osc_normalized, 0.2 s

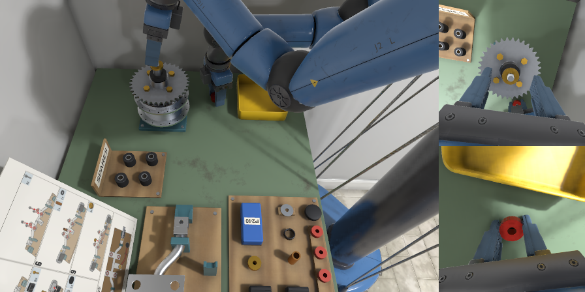R 464 -81 18, 0 -1 -100, -67 75 -1, 34. L 588 21 225, 23 9 -97, 33 -94 -1, 62. Base. Camera 273 512 676, 16 -54 -83, -94 -33 4

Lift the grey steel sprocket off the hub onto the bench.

[-0.001, 0.002, -0.025, 0.000, 0.000, 0.000, 0.37, 0.000, 0.000, 0.000, 0.000, 0.000, 0.000, -0.32, 0.000, 0.000, 0.000]
